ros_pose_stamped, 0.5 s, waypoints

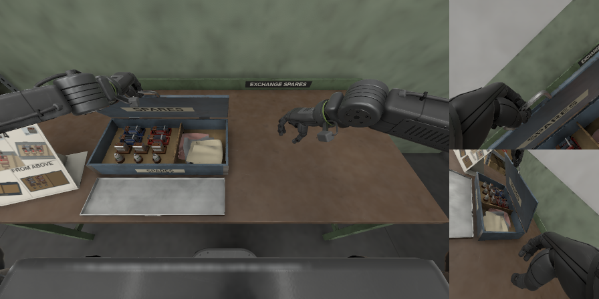R 451 -193 263, 0 0 -100, 76 65 0, 31, tips 13 17 104, 20 61 106, 5 61 105, -8 34 55, -18 33 50. L 566 267 320, 39 0 -92, -92 0 -39, 0, tips 14 -41 103, 17 -46 105, 5 -37 102, -8 -36 47, -18 -35 43. Base. Head 0 55. Camera 127 0 658, 57 0 -82, 0 -100 0
right_pose: {position: {x: 0.4513, y: -0.1928, z: 0.2634}, orientation: {x: -0.421, y: -0.907, z: -0.001, w: 0.003}}
right_gripper: {position: 0.0308}
right_thumb: {thumb_x: 0.0129, thumb_y: 0.0174, thumb_z: 0.1044}
right_index: {index_x: 0.0200, index_y: 0.0606, index_z: 0.1057}
right_middle: {middle_x: 0.0055, middle_y: 0.0609, middle_z: 0.1051}
right_ring: {ring_x: -0.0083, ring_y: 0.0336, ring_z: 0.0554}
right_little: {little_x: -0.0181, little_y: 0.0328, little_z: 0.0497}
left_pose: {position: {x: 0.5663, y: 0.2673, z: 0.3202}, orientation: {x: -0.692, y: 0.694, z: -0.143, w: 0.141}}
left_gripper: {position: 0.0000}
left_thumb: {thumb_x: 0.0138, thumb_y: -0.0411, thumb_z: 0.1025}
left_index: {index_x: 0.0174, index_y: -0.0460, index_z: 0.1052}
left_middle: {middle_x: 0.0048, middle_y: -0.0367, middle_z: 0.1021}
left_ring: {ring_x: -0.0084, ring_y: -0.0358, ring_z: 0.0468}
left_little: {little_x: -0.0181, little_y: -0.0347, little_z: 0.0427}
base: {forward: 0.0000, left: 0.0000, turn_left: 0.000}
head: {pan: 0.001, tilt: 0.961}

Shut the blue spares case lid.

right_pose: {position: {x: 0.4510, y: -0.1926, z: 0.2637}, orientation: {x: -0.421, y: -0.907, z: -0.001, w: 0.003}}
right_thumb: {thumb_x: 0.0129, thumb_y: 0.0175, thumb_z: 0.1044}
right_middle: {middle_x: 0.0057, middle_y: 0.0610, middle_z: 0.1051}
right_ring: {ring_x: -0.0084, ring_y: 0.0336, ring_z: 0.0551}
right_little: {little_x: -0.0171, little_y: 0.0330, little_z: 0.0489}
left_pose: {position: {x: 0.5239, y: 0.2675, z: 0.2893}, orientation: {x: -0.692, y: 0.694, z: -0.143, w: 0.141}}
left_thumb: {thumb_x: 0.0165, thumb_y: -0.0633, thumb_z: 0.0897}
left_index: {index_x: 0.0163, index_y: -0.0304, index_z: 0.0979}
left_middle: {middle_x: 0.0036, middle_y: -0.0281, middle_z: 0.0970}
left_ring: {ring_x: -0.0085, ring_y: -0.0358, ring_z: 0.0466}
left_little: {little_x: -0.0178, little_y: -0.0347, little_z: 0.0427}
